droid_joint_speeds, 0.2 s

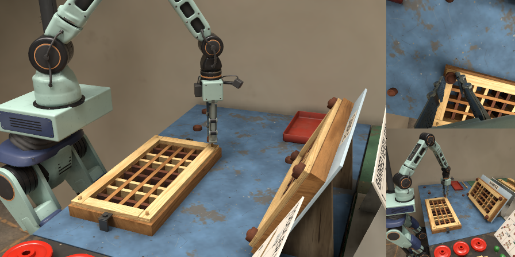R joints -28 35 3 112 -4 33 3, 419 227 87, 0 0 -100, 50 -86 0, 32. Torso joints 356. Base. Camera 941 -994 658, -40 83 -38, 91 42 -3

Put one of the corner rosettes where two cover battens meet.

[0.01, 0.02, 0.00, -0.01, 0.00, -0.01, 0.00, 1.00, 0.000, 0.000, 0.000, 0.00]
